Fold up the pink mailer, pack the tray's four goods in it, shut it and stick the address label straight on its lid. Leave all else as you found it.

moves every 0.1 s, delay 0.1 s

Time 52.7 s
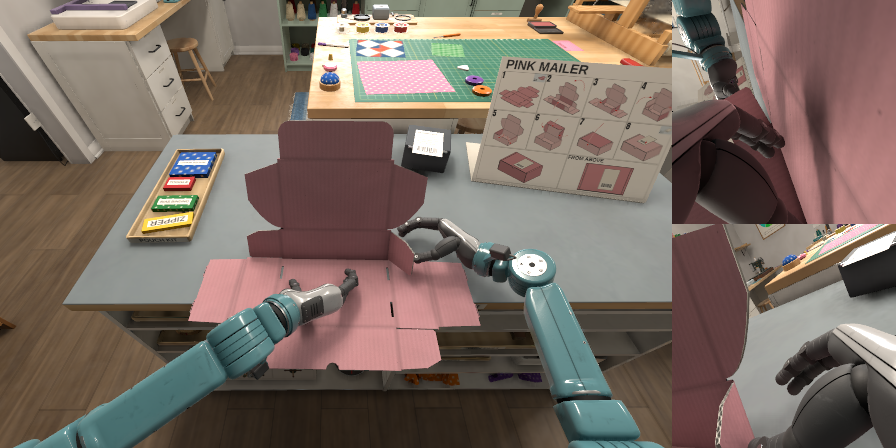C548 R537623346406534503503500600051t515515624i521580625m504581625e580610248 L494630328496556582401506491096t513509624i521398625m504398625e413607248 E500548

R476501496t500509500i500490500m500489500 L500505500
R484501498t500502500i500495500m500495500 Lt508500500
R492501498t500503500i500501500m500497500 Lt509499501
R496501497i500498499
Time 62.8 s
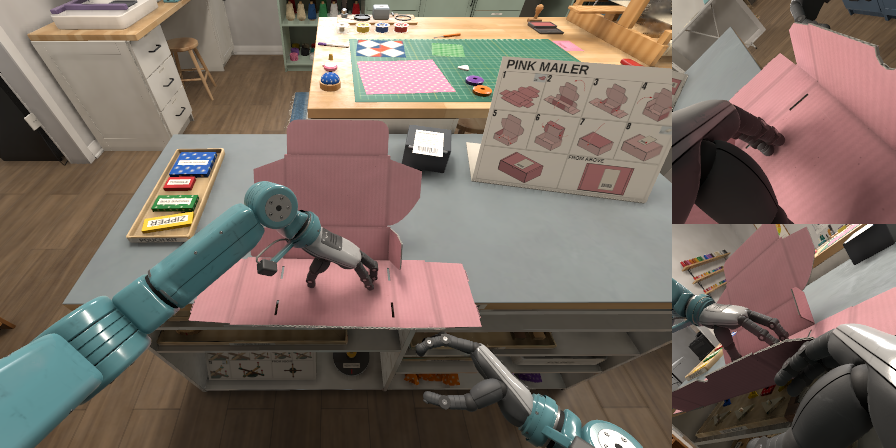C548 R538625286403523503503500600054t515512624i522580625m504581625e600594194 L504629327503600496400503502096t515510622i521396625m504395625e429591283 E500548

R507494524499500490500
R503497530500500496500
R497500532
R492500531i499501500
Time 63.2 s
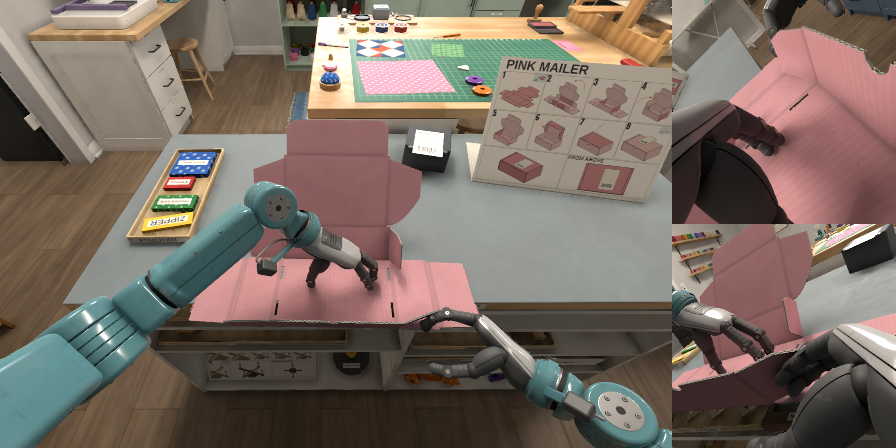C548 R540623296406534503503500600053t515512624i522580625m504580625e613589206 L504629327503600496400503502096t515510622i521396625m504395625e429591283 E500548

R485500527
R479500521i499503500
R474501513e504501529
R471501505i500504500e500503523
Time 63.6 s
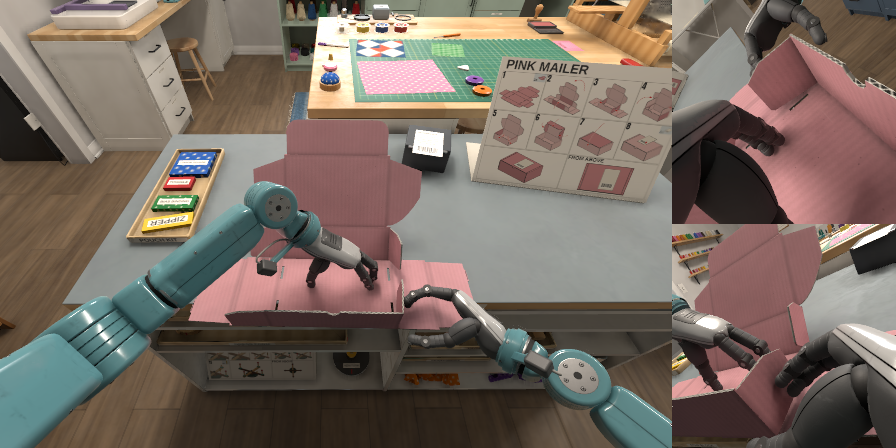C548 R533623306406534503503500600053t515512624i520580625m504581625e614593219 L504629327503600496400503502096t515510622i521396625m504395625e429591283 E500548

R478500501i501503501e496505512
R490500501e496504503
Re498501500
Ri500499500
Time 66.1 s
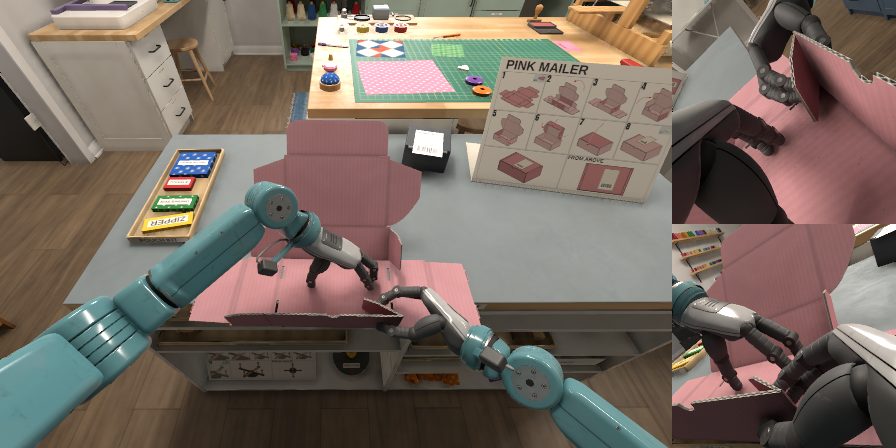C548 R521623307406534503503500600021t515531623i521564624m504568624e608598224 L504629327503600496400503502096t515510622i521396625m504395625e429591283 E500548

Rt501506499m500497500 Lt500495501
Rt501502500i500499500
Rt500500501i500501501 Lm501504502
Rt500498501i500502501
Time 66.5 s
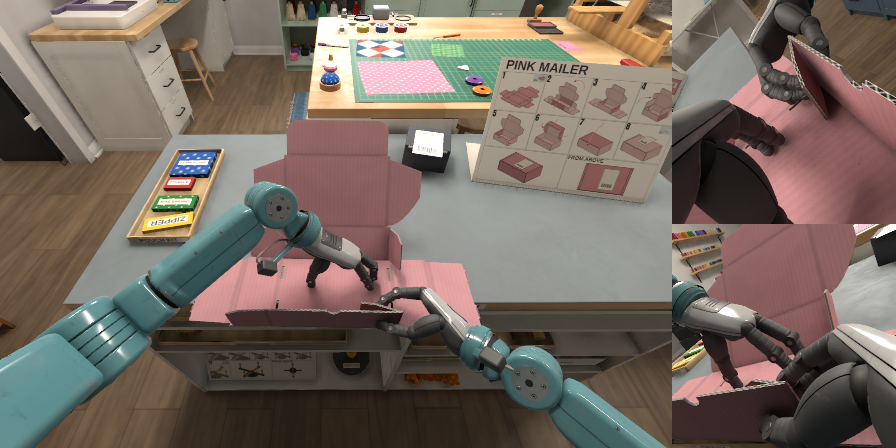C548 R521623307406534503503500600015t515533623i521562624m504565624e607599223 L504629327503600495400503502096t515510622i521396625m504395625e429591283 E500548

Ri500501501
R503501502t500501500
R509501504t500502499i500499499
R516501503t500501499i500500499m500501500
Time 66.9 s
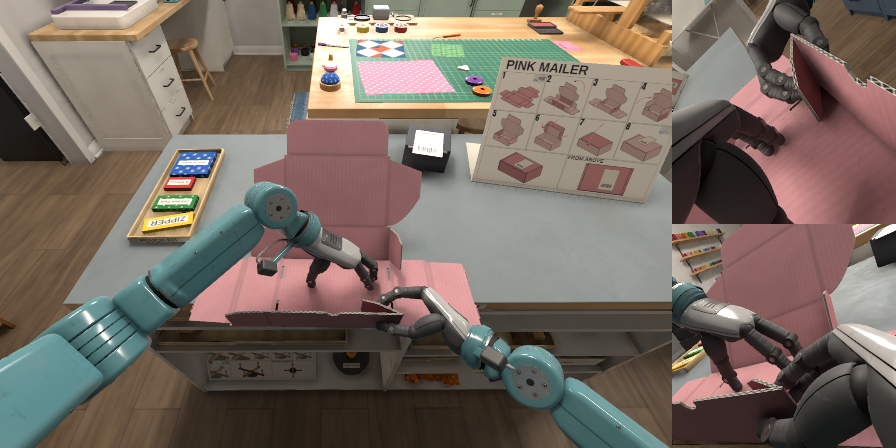C548 R522623307406534503503500600020t515530624i521564625m504565624e608598224 L504629327503600496400503502096t515510622i521396625m504395625e429591283 E500548

R522501502t500501499i500501499m500502500e518484503 Lt500496501
R527501500t500501499i500502500m500503500e513488493
R530501497t500500499i500503500m500504500e506493483
R534501496t500491500i500510501m500510501e501496477
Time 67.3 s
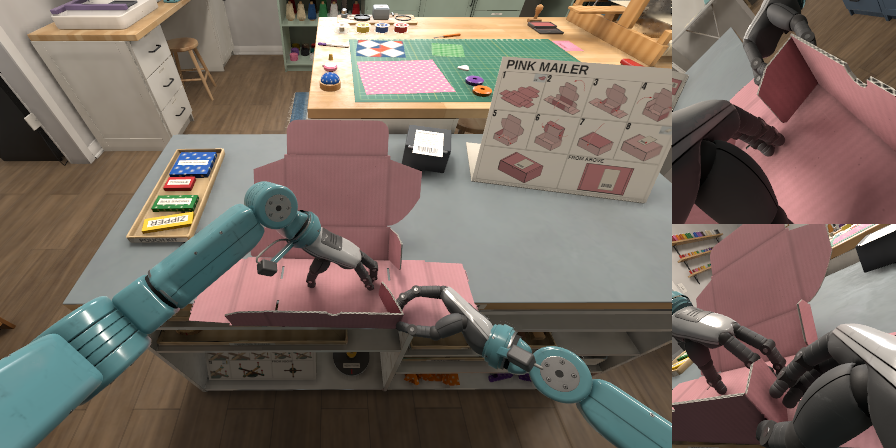C548 R532623307406534503503500600023t515529623i521565624m504567624e615592224 L504629327503600496400504502096t515510622i521396625m504396626e429591283 E500548

R538500494t500484501i500516501m500515501 Lm501504501
R530495498502496497500t500480501i500519501m500518501
R513487505506491493500t500480500i500519500m500518500
R501482511508487491500t501481500i500516500m500518500 L498500499
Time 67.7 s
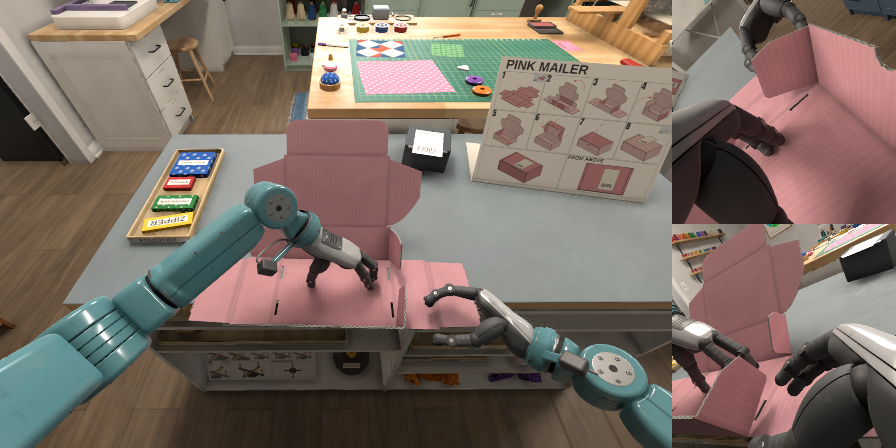C548 R545621306407537501500497600058t515511624i521584625m504585625e616590216 L504629327503600496400503502096t515510623i521396625m504396625e429591283 E500548

R498481511509486490500t501482500i500517500m500517500 L496482499498499502500
R498480511509486490500 L487470501497495500500t500500501
R498480510509486490500t500494499 L474470504495490497500t500503500m499498499
R497481510508487490500 L464480506493487494500t500503500m499497499
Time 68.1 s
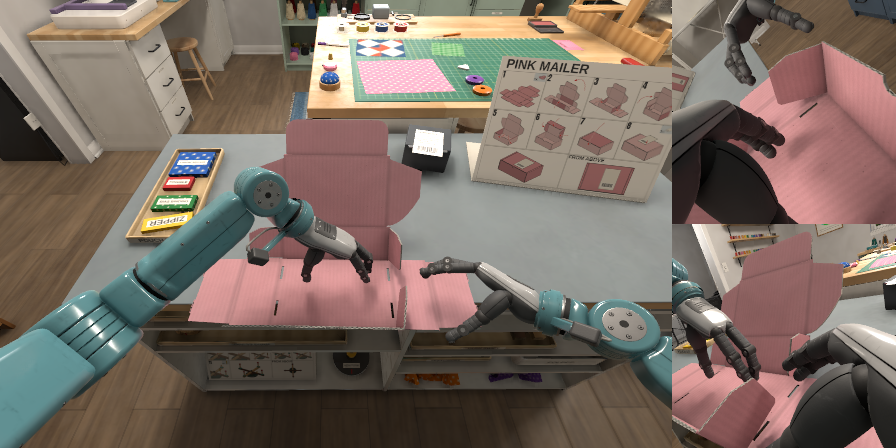C548 R544613309415551488478486597096t515491624i521603625m504604626e620586226 L500621327504600492400503497095t515508624i521396625m505399626e426590284 E500548

R497482511509487490500i500501500 L461489507492485493500t500502500m499497499
R496482510509486490500t500499500 L460493507492485493500
R495484510509486490500 L460494507492485493500
R492486510509487490500 L460494506492485493500
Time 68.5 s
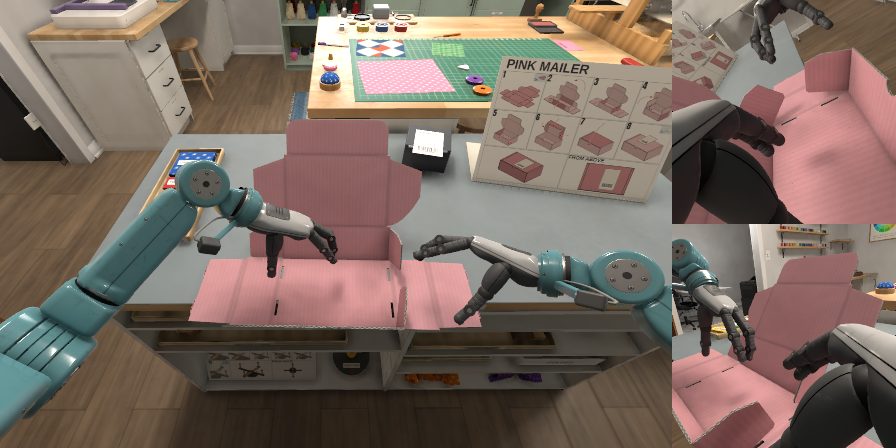C548 R543606313427565479456479588096t515489623i521605625m504604625e622583237 L484615329516597483404512475096t515511624i521396625m504396625e414590279 E500548

R490488509508487491500 L460494506492484493500
R488490508508486490500 L460494506493484493500
R485492508509486490500 L461494507493485493500
R482495508509487490500 L461494507492485493500
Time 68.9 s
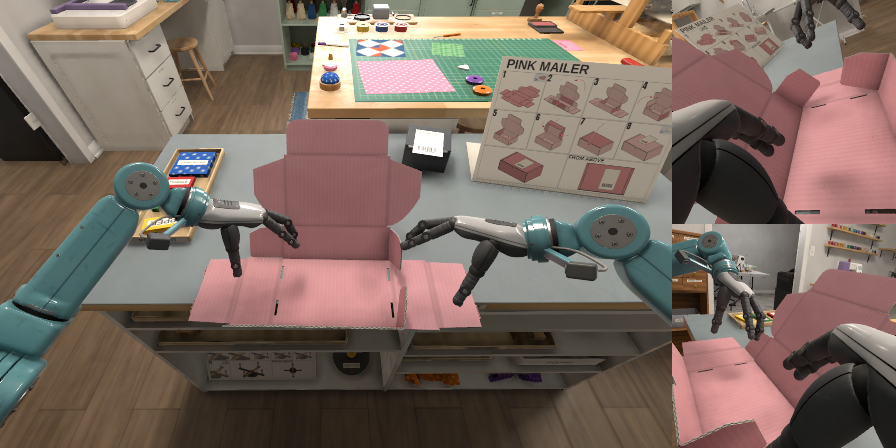C548 R540602317443578475437477574096t515489623i521604625m504604625e619583249 L467612332531593478414517451096t515510624i521396625m504396625e403590271 E500548

R480498508509487490500 L460494506492485493500
R479499507509486490500 L461494506492484493500
R477500507509486490500 L464495508492484493500
R477501507509487490500 L470498512492485493500
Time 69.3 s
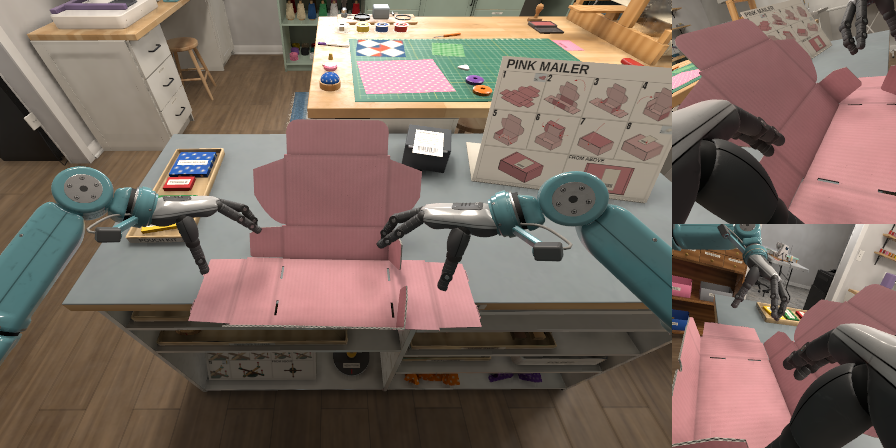C548 R532601320460589476420479556096t515489623i521604625m504604625e613583262 L451609335546586477430519431096t515510624i521396625m504396625e395589264 E500548

R477501506509487491500 L478502516493485493500
R477501506509487491500 L487505521493485493500
R477501506509486490500 L496508526493485493500
R477502506509486490500 L502511530492484494500
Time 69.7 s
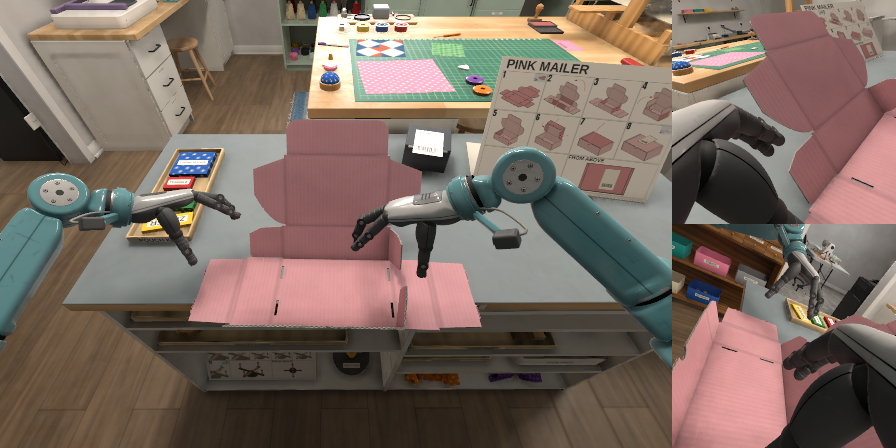C548 R522602323478596482408485536096t515489623i521604625m504604625e603582274 L443610343560577479449517415096t515510624i521396625m504396625e394589263 E500548

R477504506509487490500 L505513532492484494500
R478512506508488491500 L506513532493484493500
R481522505507489492500 L507513532493484493500
R487533503505492494500 L507513532493485493500
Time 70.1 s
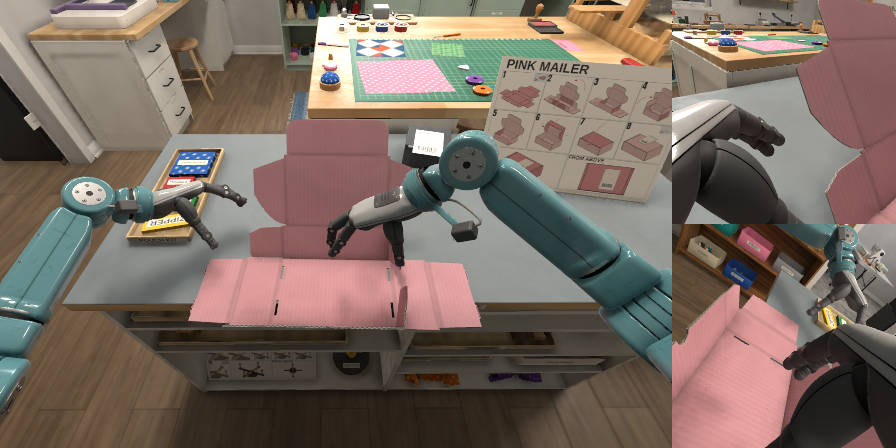C548 R513606326495599492401496517096t515489623i521604625m504604625e593580284 L446615356572568486472510405096t515510624i521396625m504396625e401590269 E500548

R495541501 L508513532493485493500
R499545500 L512514527493486492500
R500544500 L519513519494489489500
R501535499 L524512510497493486500
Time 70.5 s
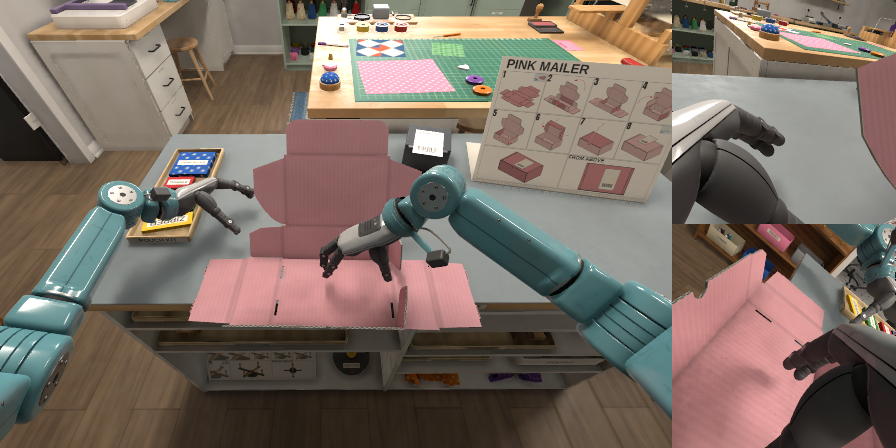C548 R511623327499600494401499512096t515489623i521604625m504604625e588584283 L451620369581558495493501400096t515510624i521396625m504396625e409590276 E500548

R503522498 L528511500499497484500
R503512498 L524508491500499486500
L514505485500499491500
R502510499 L505503480
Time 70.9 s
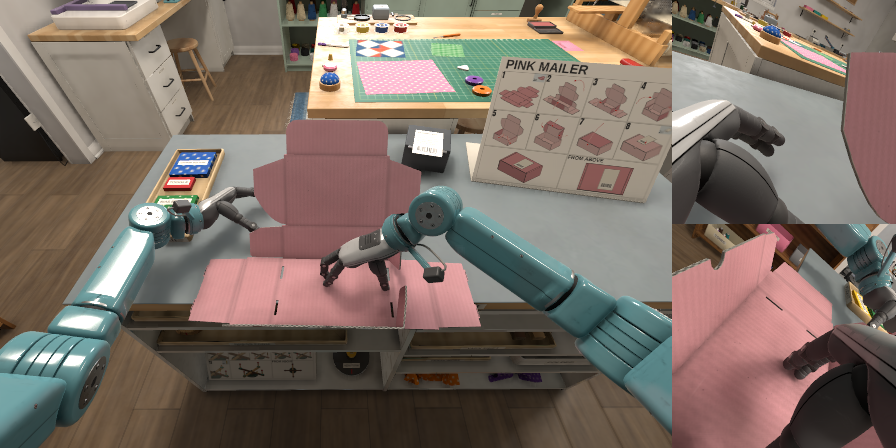C548 R511629327496600496401497512096t515489623i521604625m504605624e588588280 L461623368592540497497500400096t515510624i521396625m504396625e418595276 E500548

L501501476
L500501481
Rt500501500 L500501491t500503499
hold
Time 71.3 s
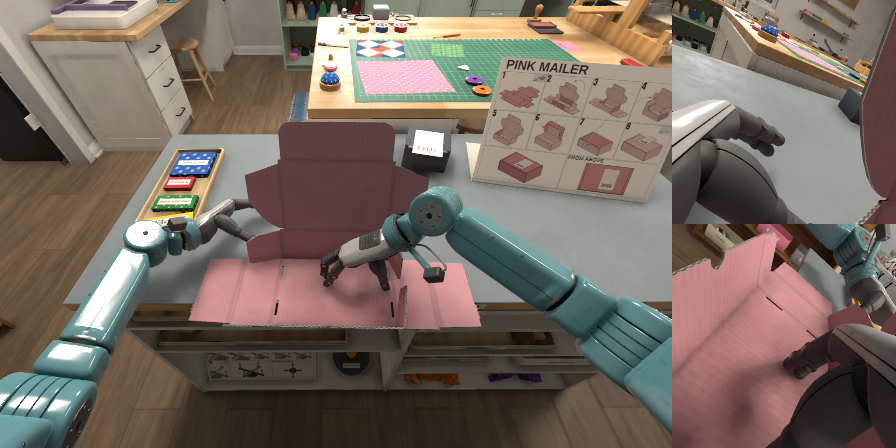C548 R511629327496600496401497512096t515489623i521604625m504605624e588588280 L462624360592538498498500400096t515508624i521396625m504396625e416601266 E500548

Rm499499502 Lt500504499
Lt501502500i500502501
Lt500494500i500508501m500506500
Lt500488500i500513501m500512500
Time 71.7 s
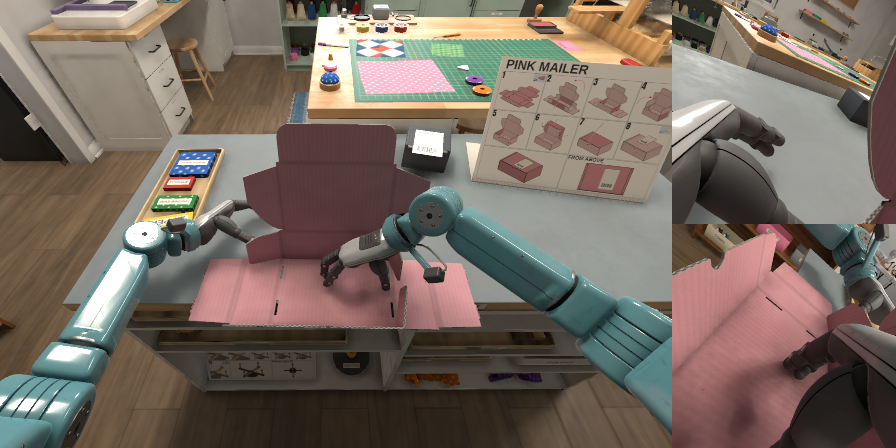C548 R511629327496600496401497512096t515489623i521604625m504605625e588588280 L462624360592538498498500400096t515508624i521397625m504396625e415601266 E500548

Rt500502501 Lt500488500i500509500m500512500
Lt500489500i500504498m500512500
Rt500502500 Lt500488500i500506499m500512500
Rt500502500 Lt500487500i500510500m500512500
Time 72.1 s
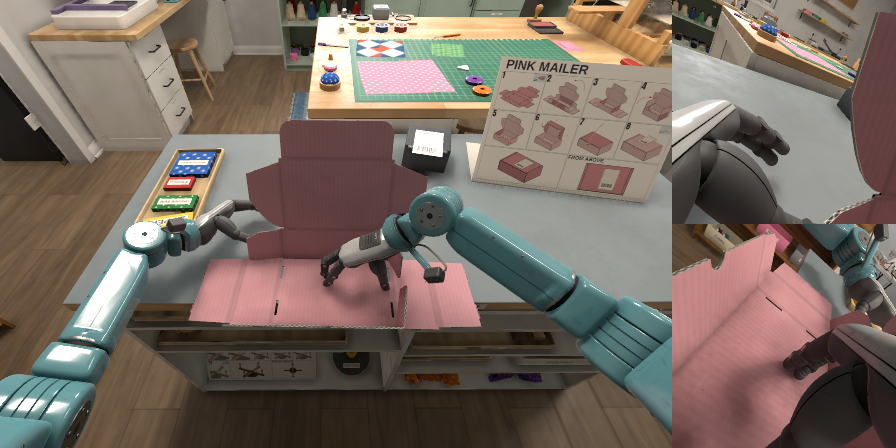C548 R511629327496600496401497512096t515489623i521604625m504605625e588588280 L462624360592538498498500400067t515493625i521409626m504412625e415601266 E500548

Rm499499502 Lt501489500i500511500m500512500
Lt501491500i500511500m500512500
Rt500503500 Lt500491500i500511500m500512500
Lt500492500i500513500m500505500
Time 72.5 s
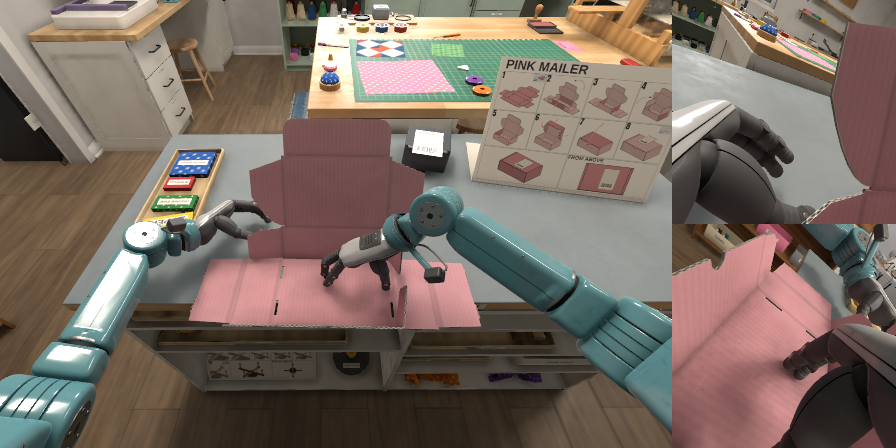C548 R511629327496600496401496512096t515489623i521604625m504605625e588588280 L462624360592538498498500400039t515479625i521423626m504427625e415601266 E500548

Rt500505500 Lt500497500i500506500m500505500
Rt500505501 Lm500502500
Lt500495499i500504499m500504499
Rm499498501 Lt501490498i500508498m500504499
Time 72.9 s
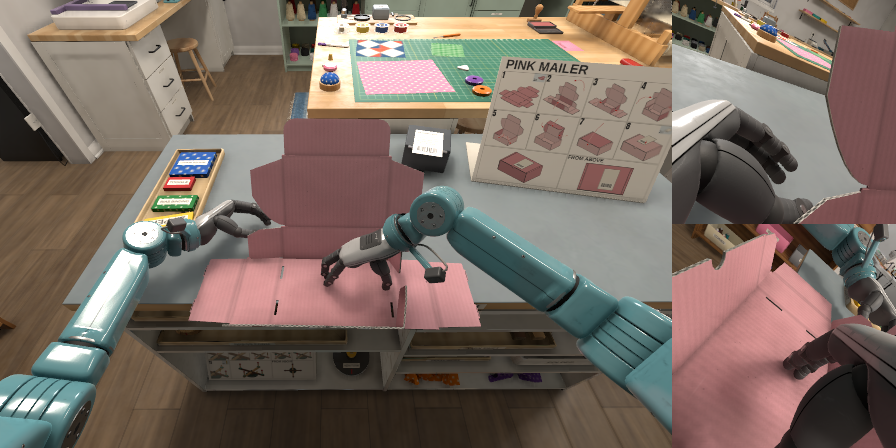C548 R511629327496600496401496511096t515490622i521604625m504605626e588588280 L462624360592538498498500400027t515474625i521431626m504433625e415601266 E500548

Rm499498501 Lt501488497i500509498m500504499
L500501499t500503501i500498501m500499501
L500501498m500497501
L500501498t499508502
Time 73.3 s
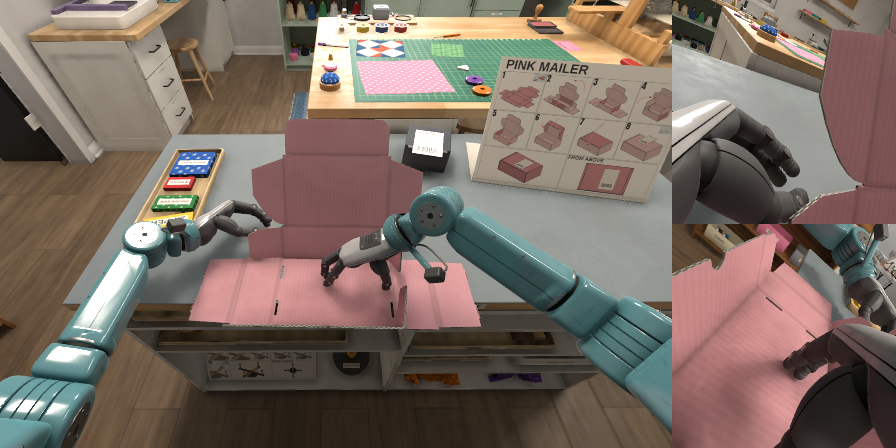C548 R511629327496600496401497512096t515490622i521604625m504605625e588588280 L462623359592538498498500400016t516468624i521437625m504436625e415601265 E500548

Rt501505501m499497501 L500501496t500505501
L501500492500500499500
L504501483500500498500t500503500
L510501473499501497500
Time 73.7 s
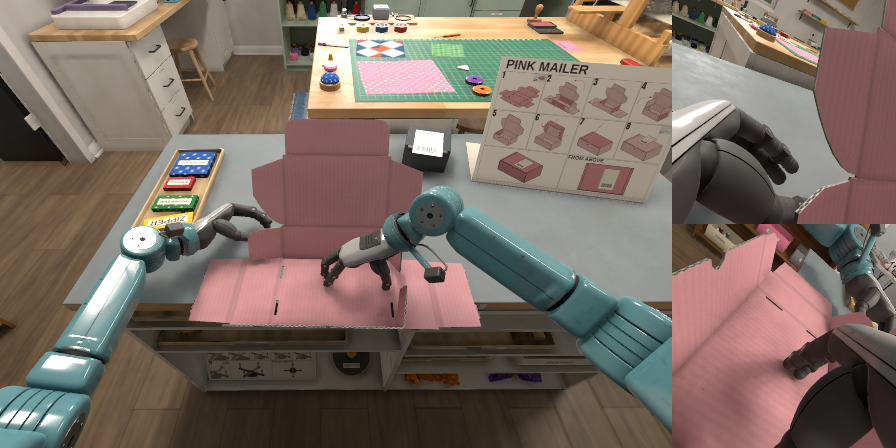C548 R511629327496600496401497511096t515490623i521604625m504605625e588588280 L462623356593538498498500400025t515473625i521434626m504433626e414602263 E500548

L516501472499501497500
L521501479500500498500t500501500
L526501487
L528501493
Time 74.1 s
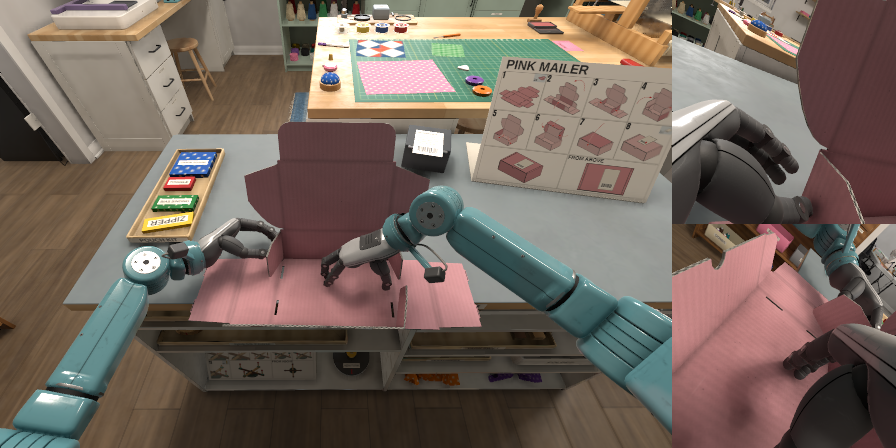C548 R512629327496600496401497511096t515490622i521604625m504605625e588588280 L469623346594535498498500400024t515472624i521434626m504433626e414606253 E500548

Rm498496501 L522501497e505502498
L511502498
L504501498t501501500i500502499
L503501497
